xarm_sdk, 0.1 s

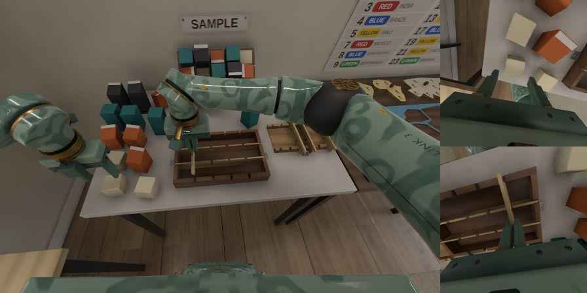R 475 82 84, 0 0 -100, -8 100 0, 4. L 378 316 100, 0 1 -100, 14 -99 -1, 62. Base. Camera 169 0 528, 57 0 -82, -1 -100 0
right.set_servo_cartesian([474.7, 81.5, 84.3, -179.9, -0.1, -175.3])
right.set_gripper_position(31)
left.set_servo_cartesian([378.1, 316.1, 100.4, -179.5, 0.0, 7.8])
left.set_gripper_position(477)
base.move(0.0, 0.0, 0.0)

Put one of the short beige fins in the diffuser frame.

right.set_servo_cartesian([475.2, 80.7, 73.8, -179.9, -0.1, -175.3])
right.set_gripper_position(0)
left.set_servo_cartesian([378.1, 315.9, 100.4, -179.5, 0.0, 7.8])
